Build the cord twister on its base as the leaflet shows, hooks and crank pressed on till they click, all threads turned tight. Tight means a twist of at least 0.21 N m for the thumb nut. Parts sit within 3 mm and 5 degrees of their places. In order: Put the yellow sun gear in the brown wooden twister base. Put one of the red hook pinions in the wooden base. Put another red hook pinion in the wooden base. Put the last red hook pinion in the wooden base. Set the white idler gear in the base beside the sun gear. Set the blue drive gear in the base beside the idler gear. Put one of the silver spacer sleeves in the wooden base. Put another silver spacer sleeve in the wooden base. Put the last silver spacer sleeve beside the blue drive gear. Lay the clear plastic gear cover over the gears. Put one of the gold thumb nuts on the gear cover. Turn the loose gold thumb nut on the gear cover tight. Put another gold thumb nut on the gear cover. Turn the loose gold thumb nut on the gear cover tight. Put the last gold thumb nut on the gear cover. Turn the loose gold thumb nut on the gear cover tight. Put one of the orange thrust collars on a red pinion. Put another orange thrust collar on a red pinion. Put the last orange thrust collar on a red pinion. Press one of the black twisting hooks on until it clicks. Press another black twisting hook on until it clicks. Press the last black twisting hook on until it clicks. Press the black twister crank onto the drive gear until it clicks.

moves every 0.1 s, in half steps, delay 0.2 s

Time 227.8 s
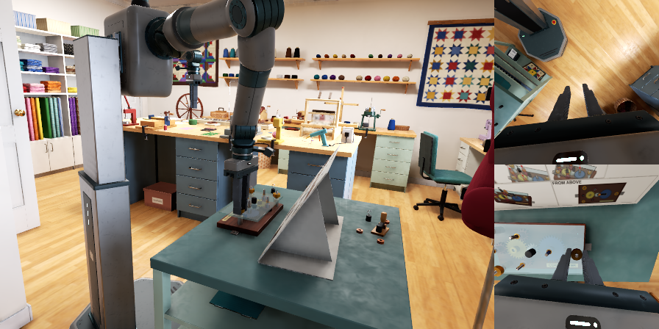C514 R501596481500600500441500420027e505458433 L429529678500600500453500588031e358435716

R501500498500542500510
hold
R498500499
hold
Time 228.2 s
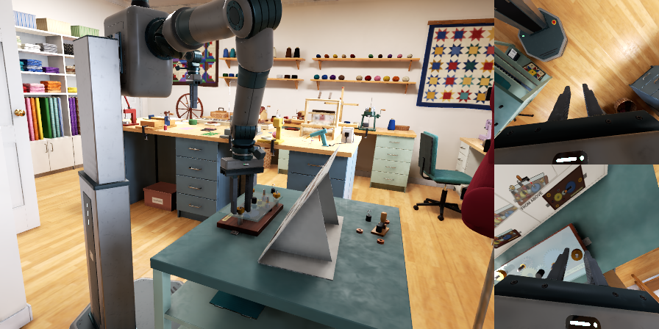C514 R501596480500600500411500454037e504459432 L429529678500600500453500588031e358435715

R496498500498492499500
R496498500498456499500
R498498499500412500500
R498498499500382500500
